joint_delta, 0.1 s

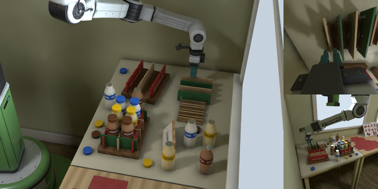R joints -55 69 97 52 -77 -72 11, 866 231 890, 0 0 -100, -21 -98 0, 18. Torso joints 563. Base. Camera 627 -1355 2029, -1 78 -63, 100 1 0

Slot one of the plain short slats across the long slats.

R497500500505501502499500
